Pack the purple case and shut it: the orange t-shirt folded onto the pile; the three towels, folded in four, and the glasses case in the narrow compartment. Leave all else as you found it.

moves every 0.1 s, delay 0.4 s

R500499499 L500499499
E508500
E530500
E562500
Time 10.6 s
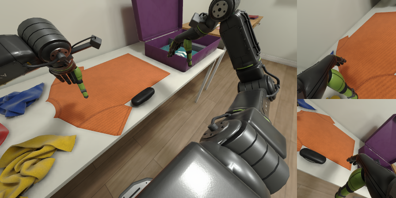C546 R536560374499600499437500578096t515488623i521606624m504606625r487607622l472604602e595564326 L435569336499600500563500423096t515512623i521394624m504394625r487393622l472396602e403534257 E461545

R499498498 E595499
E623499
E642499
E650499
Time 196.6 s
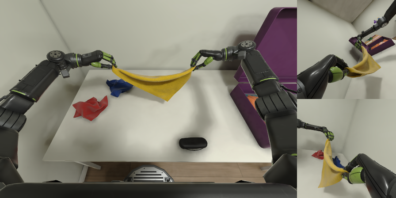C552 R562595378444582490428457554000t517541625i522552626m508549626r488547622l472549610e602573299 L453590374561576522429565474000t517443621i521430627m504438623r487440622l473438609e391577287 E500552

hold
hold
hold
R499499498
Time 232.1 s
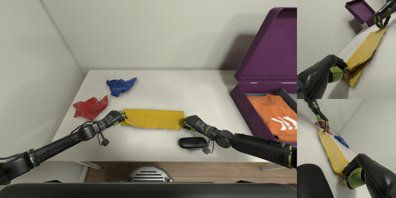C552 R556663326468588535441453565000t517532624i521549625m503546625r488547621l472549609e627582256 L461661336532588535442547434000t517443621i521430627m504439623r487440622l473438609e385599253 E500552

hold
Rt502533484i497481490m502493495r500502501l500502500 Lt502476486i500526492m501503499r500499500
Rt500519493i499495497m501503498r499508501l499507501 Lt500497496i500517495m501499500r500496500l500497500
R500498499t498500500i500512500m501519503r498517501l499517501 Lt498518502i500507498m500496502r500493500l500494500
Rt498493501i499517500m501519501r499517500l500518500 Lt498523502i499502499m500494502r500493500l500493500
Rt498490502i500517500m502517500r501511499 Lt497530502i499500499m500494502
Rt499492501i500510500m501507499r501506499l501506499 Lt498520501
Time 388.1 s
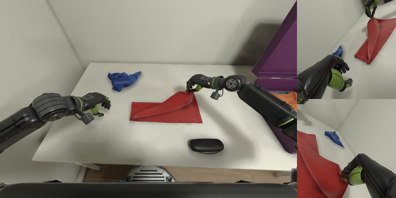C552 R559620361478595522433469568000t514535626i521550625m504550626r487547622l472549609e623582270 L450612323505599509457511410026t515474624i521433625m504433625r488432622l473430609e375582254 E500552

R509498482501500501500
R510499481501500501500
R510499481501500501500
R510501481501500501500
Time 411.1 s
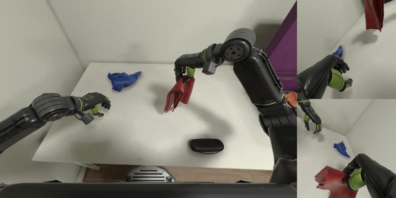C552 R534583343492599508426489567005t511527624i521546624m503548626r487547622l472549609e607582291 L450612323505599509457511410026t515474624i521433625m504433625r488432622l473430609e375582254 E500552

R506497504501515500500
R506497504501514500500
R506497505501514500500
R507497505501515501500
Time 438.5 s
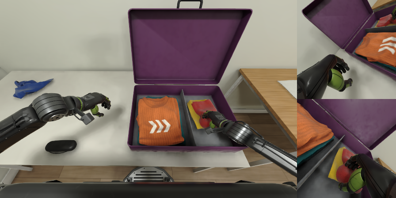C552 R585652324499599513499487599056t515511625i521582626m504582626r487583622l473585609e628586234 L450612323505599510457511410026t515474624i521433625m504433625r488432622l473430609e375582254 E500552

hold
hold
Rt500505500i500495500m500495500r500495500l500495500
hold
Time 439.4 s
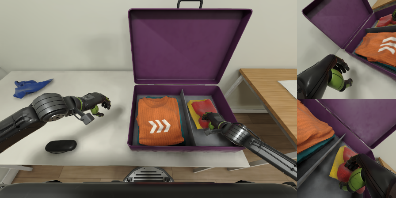C552 R585655324499599514499486599048t515515625i521578626m504578626r487579622l473580609e627588233 L450612323505599510457511410026t515474624i521433625m504433625r488432622l473430609e375582254 E500552

Rt500506500i500494500m500494500r500495500l500495500
Rt500506499i500494499m500494499r500494500l500495500
Rt500507499i500494499m500493499r500494500l500495500
Rt500506500i500495500m500494500r500494500l500495500
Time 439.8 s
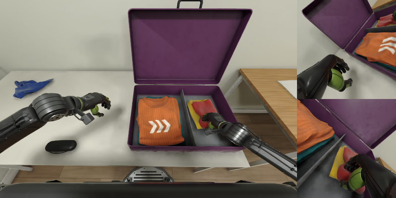C552 R585655324500599514499486599037t515519625i521571626m504573626r487574622l472575609e627588233 L450612323505599510457511410026t515474624i521433625m504433625r488432622l473430609e375582254 E500552

Rt500504500m500495500r500494500l500495500
Rt500504500i500496500m500495500r500494500l500495500
Rt500505500i500495500m500494500r500494499l500495500
Rt500505500i500495500m500494500r500493499l500495500
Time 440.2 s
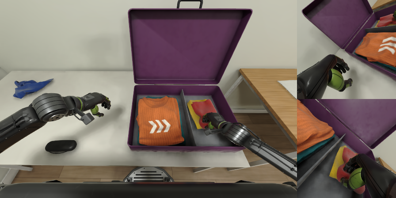C552 R585655324499599514499486599021t515528624i521563625m504564625r487567622l472568609e627588233 L450612323505599510457511410026t515474624i521433625m504433625r488432622l473430609e375582254 E500552

Rt500506500i500495500m500494499r500494500l500495500
Rt500506500i500494500m500493499r500495500l500495500
Rt500507499i500494499m500493499r500494500l500495500
Rt500509499i500493499m500493499r500494499l501494500
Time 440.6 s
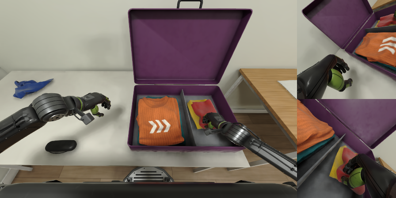C552 R585655324500599514499486599011t515532625i521558626m504559626r487560622l472561609e627588233 L450612323505599510457511410026t515474624i521433625m504433625r488432622l473430609e375582254 E500552

Rt500505499i500493499m500492499r500494500l501494500
Rt500507498i500496499m500496498r500494500l501495500
Rt502523493i499490496m501492496
Rt504538484i498483492m501489493
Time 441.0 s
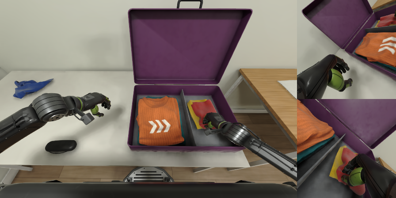C552 R585655324500599514499486599005t515534626i521554626m504555627r487555622l472556609e627588233 L450612323505599510457511410026t515474624i521433625m504433625r488432622l473430609e375582254 E500552

Rt506546476i498477489m502485492r501498499
hold
hold
Rt506544476
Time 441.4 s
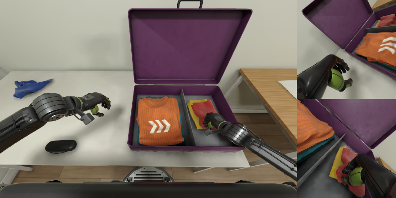C552 R585655324500599514499486599003t514534626i521551626m503553627r487549623l473549609e627588233 L450612323505599510457511410026t515474624i521433625m504433625r488432622l473430609e375582254 E500552

Rt506545476i498477488
hold
hold
hold
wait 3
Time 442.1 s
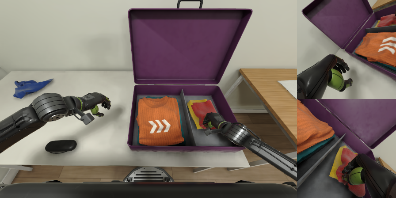C552 R585655324499599514499486599000t514537626i521551626m501552627r487548623l473549609e627588233 L450612323505599510457511410026t515474624i521433625m504433625r488432622l473430609e375582254 E500552

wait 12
R499497499
R498495498501501500500
R498492498
R497490497501500500500e504493500
R497488497
R496488496502500500500
R496488497
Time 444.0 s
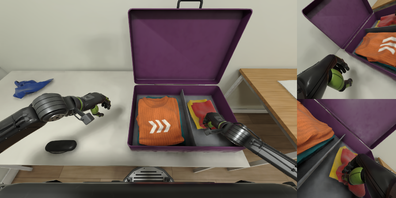C552 R585654324500599514500486599000t514537626i521551626m501552627r487548623l473549609e627588233 L450612323505599509457511410026t515474624i521433625m504433625r488432622l473430609e375582254 E500552

R495490497501500500500
R496491498501500500500
R497494498
hold
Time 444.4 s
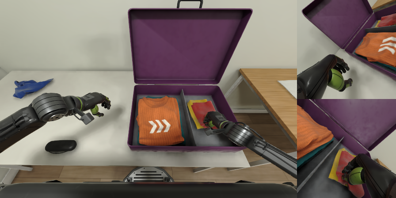C552 R584650323500599516500484599000t514537626i521551626m501552627r487548622l473549609e628585232 L450612323505599509457511410026t515474624i521433625m504433625r488432622l473430609e375582254 E500552

hold
hold
hold
R499501500
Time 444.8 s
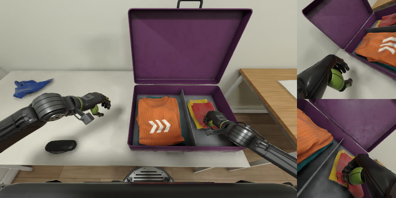C552 R582646323500599517500483599000t514537626i521552626m501552627r487548622l473549609e629584232 L450612323505599510457511410026t515474624i521433625m504433625r488432622l473430609e375582254 E500552

R499504500
R499508499499500500500
R499511499
R500512500499500500500
R500511500498500500500
R500508501
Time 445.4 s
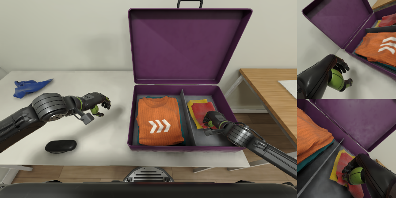C552 R582648323500599517500483599000t514537626i521552626m501552627r487548622l473549609e628585232 L450612323505599510457511410026t515474624i521433625m504433625r488432622l473430609e375582254 E500552

R500505501
R500503500
hold
hold
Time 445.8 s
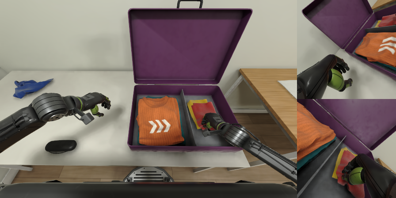C552 R582653323500599514500486599000t514537626i521551626m501552627r487548622l473549609e627588232 L450612323505599510457511410026t515474624i521433625m504433625r488432622l473430609e375582254 E500552

hold
Rt505540480i498480491m504488494r500501500l499502500
Rt503519491i500496497m503499497r499507500l498510501
Rt501495498i500513501m501515500r499520500l498522501
Rt500486499i499518500m501514499r499521500l500521500
Rt499482500i499519500m501515499r501515500l501511499
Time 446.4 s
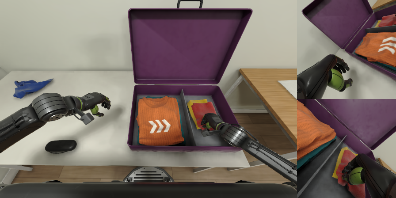C552 R582654323500599514500486599000t514537626i521551626m501552627r487548622l473549609e626589232 L450612323505599510457511410026t515474624i521433625m504433625r488432622l473430609e375582254 E500552

Rt499487500i500511499m501510499r501507499l502506499
Rt500496500i500503499m500505500r501503499
Rm500501500r500502500
hold
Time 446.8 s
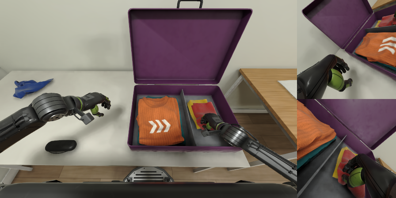C552 R582654323500599514500486599008t516536624i521558626m503561626r486560622l471564611e626589232 L450612323505599510457511410026t515474624i521433625m504433625r488432622l473430609e375582254 E500552

hold
hold
hold
hold
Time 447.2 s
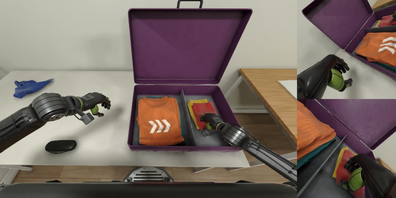C552 R582654323500599514500486599035t515522624i521572625m504572625r487572622l473574609e626590232 L450612323505599510457511410026t515474624i521433625m504433625r488432622l473430609e375582254 E500552

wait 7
R500494500
R500489500
R499484500
R499480499
R500477500499500500500
R501475502
R501475505499500500500
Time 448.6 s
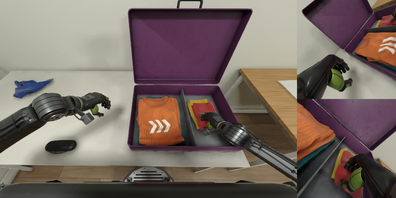C552 R582651323500599514500486599035t515522624i521572625m504572625r487572622l473574609e627588233 L450612323505599510457511410026t515474624i521433625m504433625r488432622l473430609e375582254 E500552

R502475507
R502476509499500500500
R502476510
R502477511499500500500
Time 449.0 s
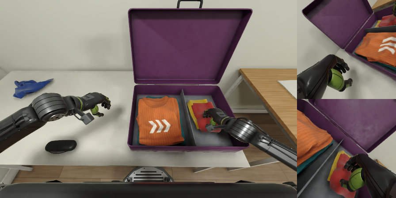C552 R582642324500599514500486599035t515522624i521572625m504572625r487572622l473574609e630582235 L450612323505599510457511410026t515474624i521433625m504433625r488432622l473430609e375582254 E500552

R502478511
R501480511499500500500
R501483511
R501487509
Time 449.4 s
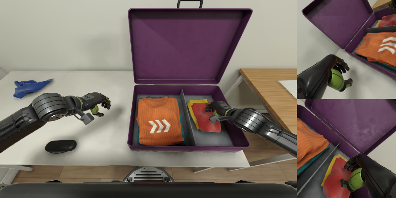C552 R583633327500599512500488599035t515522624i521572625m504572625r487572622l473574609e632576239 L450612323505599510457511410026t515474624i521433625m504433625r488432622l473430609e375582254 E500552

R500490506
R500494503
R500497501500500500500
R500499499
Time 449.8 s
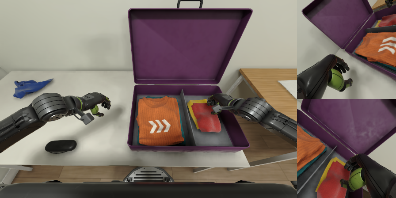C552 R584624333500599511500489599035t515522624i521572625m504572625r487572622l473574609e632576243 L450612323505599510457511410026t515474624i521433625m504433625r488432622l473430609e375582254 E500552

hold
hold
B500503500
B500507500
B500513500
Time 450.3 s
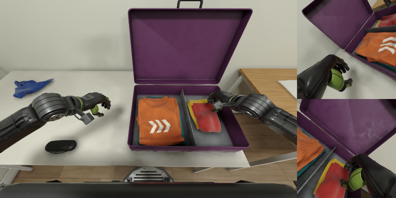C552 R584623335500599511500489599035t515522624i521572625m504572625r487572622l473574609e631576245 L450612323505599509457511410026t515474624i521433625m504433625r488432622l473430609e375582254 E500552

B501519501
B501524501
B501528501
B501534501
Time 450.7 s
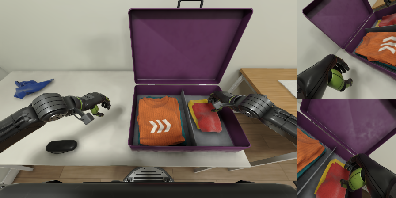C552 R584623335499599511500489599035t515522624i521572625m504572625r487572622l473574609e631576245 L449611323504599509457510410026t515474624i521433625m504433625r488432622l473430609e375582254 E500552

B501539501
B501543501
B501546501
B502551501
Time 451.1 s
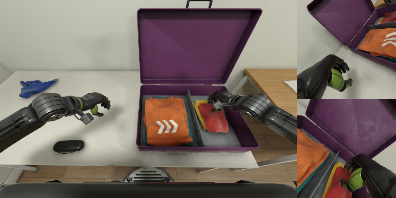C552 R584623335500599511500489599035t515522624i521572625m504572625r487572622l473574609e631577245 L449612323504599509457510410026t515474624i521433625m504433625r488432622l473430609e374581254 E500552

B502554501
B502558501
B502561502
B502563502
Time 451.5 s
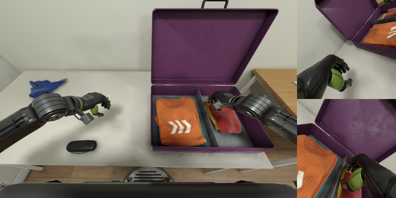C552 R584623335500599511500489599035t515522624i521572625m504572625r487572622l473574609e634577245 L449612323504599509457510410026t515474624i521433625m504433625r488432622l473430609e377581254 E500552

B502565502
B502568502
B502569502
B502569502
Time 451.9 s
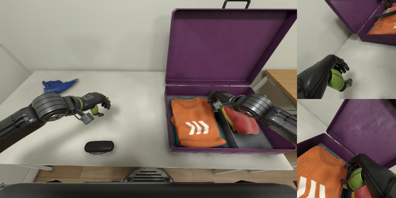C552 R584623335500599511500489599035t515522624i521572625m504572625r487572622l473574609e634576244 L450612323504599509457510410026t515474624i521433625m504433625r488432622l473430609e378582254 E500552

B502570501
B502570501
B502570502
B502569502
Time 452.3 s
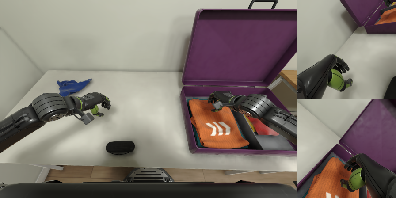C552 R584623335500599511500489599035t515522624i521572625m504572625r487572622l473574609e635576244 L450612323505599510457511410026t515474624i521433625m504433625r488432622l473430609e379582254 E500552

B502568502
B502566502
B502565502
B502564501
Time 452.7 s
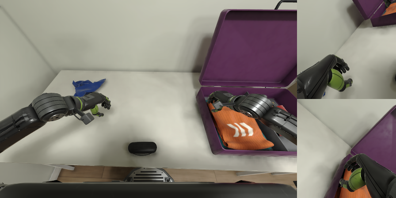C552 R584623335500599511500489599035t515522624i521572625m504572625r487572622l473574609e632576245 L450612323505599509457511410026t515474624i521433625m504433625r488432622l473430609e375582254 E500552

B501560501
B501557502
B502553502
B502549501
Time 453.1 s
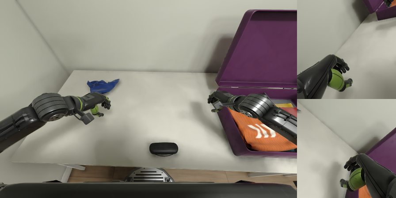C552 R584623335500599511500489599035t515522624i521572625m504572625r487572622l473574609e635576244 L450612323505599509457511410026t515474624i521433625m504433625r488432622l473430609e378582254 E500552

B501546501
B501542501
B501537501
B501533501
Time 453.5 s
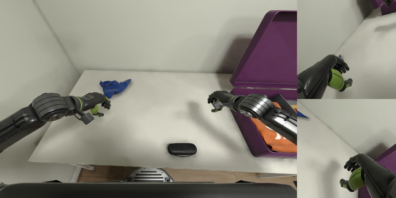C552 R584622335500599511500489599035t515522624i521572625m504572625r487572622l473574609e635576245 L450612323505599510457511410026t515474624i521433625m504433625r488432622l473430609e378582254 E500552

B501528501
B501522500
B500516500
B500511500
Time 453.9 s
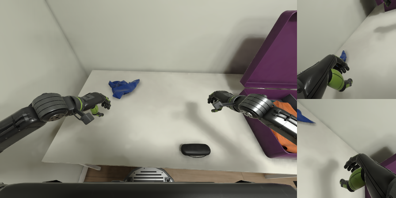C552 R584622335500599511500489599035t515522624i521572625m504572625r487572622l473574609e634576244 L450612323505599509457511410026t515474624i521433625m504433625r488432622l473430609e377582254 E500552

B500506500
hold
hold
hold
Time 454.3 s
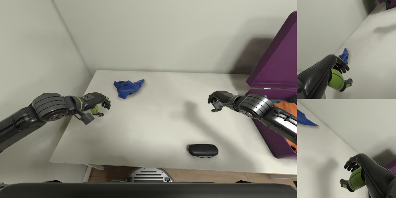C552 R584622335500599511500489599035t515522624i521572625m504572625r487572622l473574609e633576244 L450612322505599509457511410026t515474624i521433625m504433625r488432622l473430609e376582254 E500552

R500501499 L500501499
R500507499e500508500 L500507499e500508500
R499515499e500516500 L500515499e500516500
R499522499e500522500 L500522499e500521499
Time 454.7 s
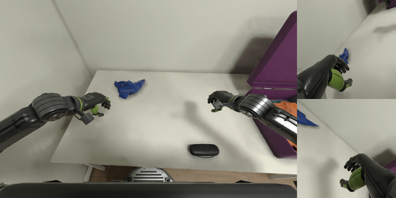C552 R584623335500599511500489599035t515522624i521572625m504572625r487572622l473574609e631576245 L450612323505599510457511410026t515474624i521433625m504433625r488432622l473430609e375582254 E500552

R500522499e500522500 L499522499e500521498
R500522499e500522500 L499521499e500521499
R500520499e500522500 L500520500e500521500
R500519499e500521500 L500520500e500521500
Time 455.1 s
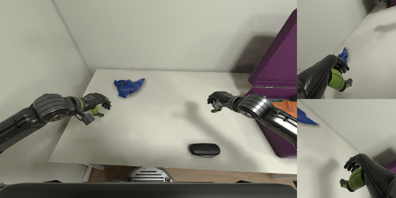C552 R584623335500599511500489599035t515522624i521572625m504572625r487572622l473574609e631576244 L450612322505599509457510410026t515474624i521433625m504433625r488432622l473430609e375581254 E500552

R500520499e500520500 L500520499e500521500
R500519500e500520501 L500519499e500521500
R500514500e501518501 L500514499e500519501
Re501510501 L499506500e499511502
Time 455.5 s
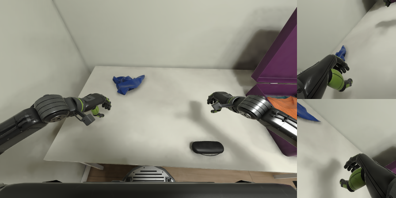C552 R584624335500599511500489599035t515522624i521572625m504572625r487572622l473574609e631576245 L450613323505599509457511410026t515474624i521433625m504433625r488432622l473430609e375581254 E500552

R499501499
hold
R500500500
hold
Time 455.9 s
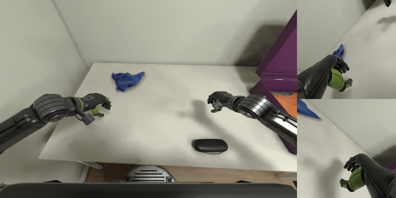C552 R584623335500599511500489599035t515522624i521572625m504572625r487572622l473574609e631576245 L450612323505599510457511410026t515474624i521433625m504433625r488432622l473430609e375581254 E500552

L500500500t500505500i500495500m500495500r500495500l500495500
L499500506501501499500t500508500i500492500m500492500r500492500l500492500
L497500513502503499500
L495500521502504498500m500496500
L493501528503505498500
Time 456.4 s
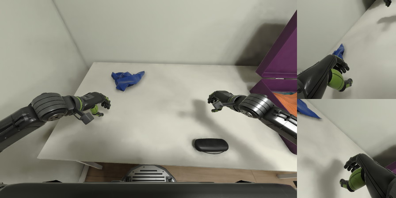C552 R584622335500599511500489599035t515522624i521572625m504572625r487572622l473574609e632576245 L450611323505599510457511410026t515474624i521433625m504433625r488432622l473430609e375581254 E500552

L492501533504506498500
L492501536504507497500
L492501537505507497500
L493502537505507497500
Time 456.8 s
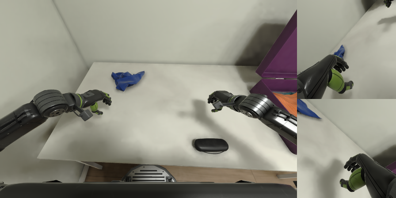C552 R584622335500599511500489599035t515522624i521572625m504572625r487572622l473574609e631576245 L449611327506599511455512412040t515481624i521425625m504426625r488425622l473423609e375582255 E500552

L493502536505507497500
L494502536504507497500
L494503535504507497500
L495504535505506497500
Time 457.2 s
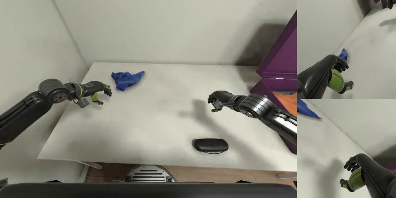C552 R584622335500599511500489599035t515522624i521572625m504572625r487572622l473574609e632576245 L446612343511598516446520418042t515481624i521425625m504425625r488424622l473423609e378585260 E500552

L495506535505506496500
L495507535504507496500
L495508535504507496500
L496509535505506496500
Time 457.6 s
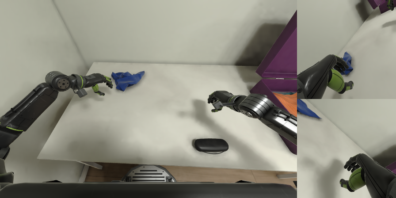C552 R584622335500599511500489599035t515522624i521572625m504572625r487572622l473574609e632576245 L444613357517597519440526424042t515481624i521425625m504425625r488424622l473423609e383589268 E500552

L496510532505505497500
L496509529504505497500
L497507522503504498500
L498505516503503499500
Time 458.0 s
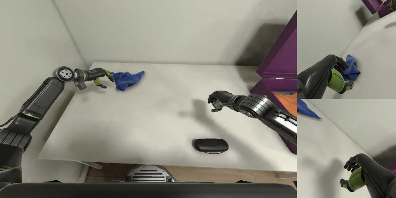C552 R584623335500599511500489599035t515522624i521572625m504572625r487572622l473574609e632576245 L441616375526594523434534434042t515481624i521425625m504425625r488424622l473423609e392592279 E500552

L499502508
hold
L499499499500500500500
L499499499
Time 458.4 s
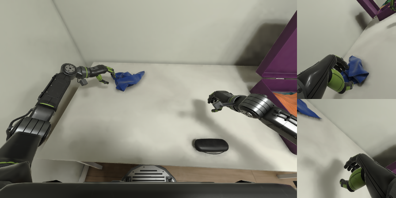C552 R584623335500599511500489599035t515522624i521572625m504572625r487572622l473574609e632576244 L440620387532591526431541440042t515481624i521425625m504425625r488424622l473423609e402593289 E500552

hold
hold
hold
hold
